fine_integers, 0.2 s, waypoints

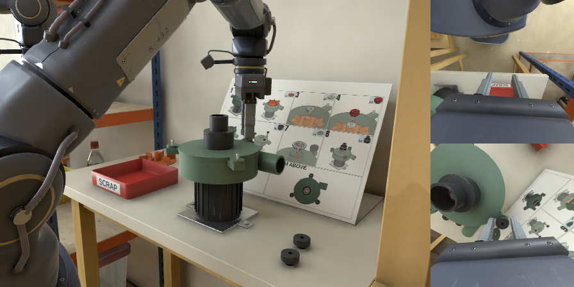R 567 -108 164, 0 0 -100, 68 73 0, 37. L 255 163 180, 0 0 -100, 0 100 0, 42. Base. Camera -8 -564 304, 70 68 -23, 69 -72 0
56702,-10776,16366,-11536,-29199,6,3660,25476,16264,18020,-6,31376,30,4219,0,0,0

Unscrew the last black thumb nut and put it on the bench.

56659,-10747,16393,-18253,-25536,11,3659,25467,16268,18023,-6,31378,19,4219,0,-3,0
